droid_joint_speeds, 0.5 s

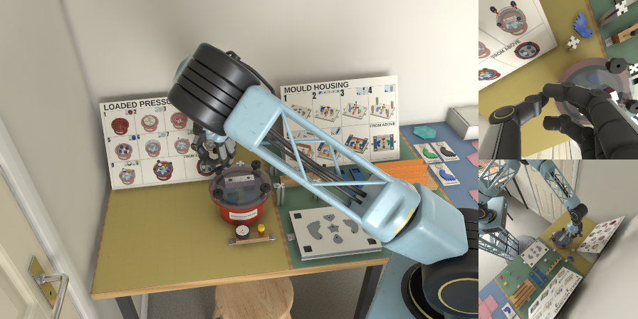R joints -15 57 -54 91 52 60 117, 751 -236 162, 0 0 -100, -99 -14 0, 34, tips 0 -30 176, 30 -14 150, 0 28 179, -30 -14 150. Torso joints 559. Camera 137 536 974, 43 -64 -64, -85 -53 -4

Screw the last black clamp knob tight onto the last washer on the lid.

[0.17, -0.18, 0.35, 0.02, -0.34, -0.19, -1.50, 0.73, 0.000, 0.000, 0.000, 0.000, 0.052, 0.028, 0.000, 0.000, -0.001, 0.000, 0.054, 0.033, 0.001]
